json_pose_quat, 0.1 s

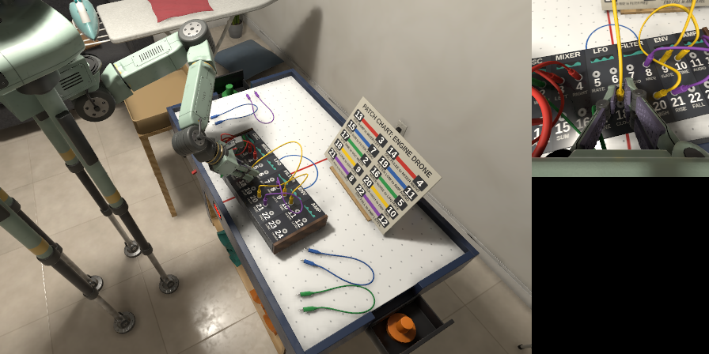R 428 -449 851, 56 -33 -76, -50 -86 0, 11. Base. Camera -47 -921 1660, 48 41 -78, 65 -76 0
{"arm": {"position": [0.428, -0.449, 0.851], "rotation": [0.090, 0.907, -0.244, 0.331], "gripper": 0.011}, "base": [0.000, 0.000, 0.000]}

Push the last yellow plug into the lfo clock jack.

{"arm": {"position": [0.424, -0.448, 0.846], "rotation": [0.068, 0.932, -0.251, 0.254], "gripper": 0.008}}
